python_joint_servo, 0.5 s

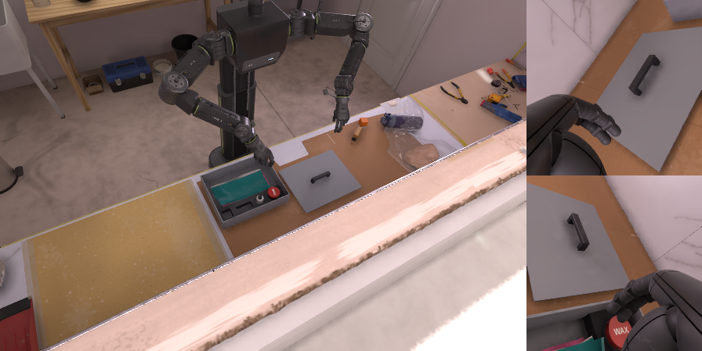R joints 97 58 -121 111 63 -31 33, 510 -201 153, 0 0 -100, 82 57 0, 53, tips 13 7 104, 20 72 105, 5 72 105, -8 34 55, -18 32 50. L joints 98 64 -122 117 52 -36 48, 489 221 153, 0 0 -100, -90 44 0, 57, tips 12 -4 104, 20 -74 105, 6 -74 105, -8 -34 55, -18 -33 50. Torso joints 838. Base. Camera 1179 -684 1248, -45 34 -83, 51 86 7
right.servo_j([1.695, 1.018, -2.117, 1.934, 1.108, -0.543, 0.568])
right.gripper.move(0.053)
right.move_thumb(0.013, 0.007, 0.104)
right.move_index(0.020, 0.072, 0.105)
right.move_middle(0.005, 0.072, 0.105)
right.move_ring(-0.008, 0.034, 0.055)
right.move_little(-0.018, 0.032, 0.050)
left.servo_j([1.706, 1.112, -2.136, 2.049, 0.900, -0.625, 0.834])
left.gripper.move(0.057)
left.move_thumb(0.012, -0.004, 0.104)
left.move_index(0.020, -0.074, 0.105)
left.move_middle(0.006, -0.074, 0.105)
left.move_ring(-0.008, -0.034, 0.055)
left.move_little(-0.018, -0.033, 0.050)
torso.move(0.838)
base.move(0.000, 0.000, 0.000)

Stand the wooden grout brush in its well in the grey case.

right.servo_j([1.695, 1.019, -2.117, 1.933, 1.109, -0.542, 0.566])
right.gripper.move(0.052)
right.move_thumb(0.013, 0.006, 0.104)
right.move_ring(-0.009, 0.034, 0.055)
right.move_little(-0.017, 0.032, 0.050)
left.servo_j([1.706, 1.111, -2.136, 2.050, 0.899, -0.626, 0.836])
left.move_thumb(0.012, -0.005, 0.104)
left.move_ring(-0.009, -0.034, 0.055)
base.move(0.000, 0.149, -0.002)
